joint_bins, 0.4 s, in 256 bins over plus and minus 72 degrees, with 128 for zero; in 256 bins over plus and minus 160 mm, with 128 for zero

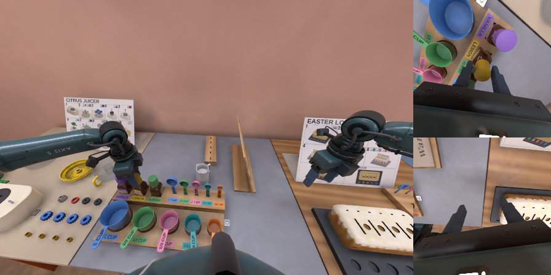R joints 103 68 -107 110 -87 84 24, 417 -328 185, -1 0 -100, 30 -95 0, 71. L joints 82 67 -93 114 -97 82 156, 404 303 128, 0 1 -100, 95 32 0, 39. Torso joints 488. Base. Head 5 38. Camera 115 8 568, 79 7 -61, 9 -100 0

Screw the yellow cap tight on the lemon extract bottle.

128 128 128 128 128 128 128 164 127 128 128 127 128 127 128 0 128 128 128 128 128 128
